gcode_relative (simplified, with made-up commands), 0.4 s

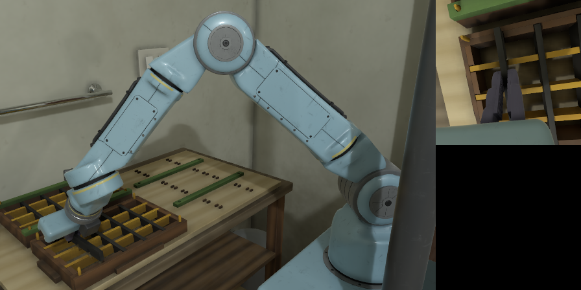R 520 401 65, 58 1 -81, 2 -100 0, 7. Base. Camera -173 700 500, 64 -69 -33, -73 -68 -1

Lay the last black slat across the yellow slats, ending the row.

G91 G1 X-0.9 Y0.0 Z-7.1 A0.0 B-1.0 C0.0 S0.0
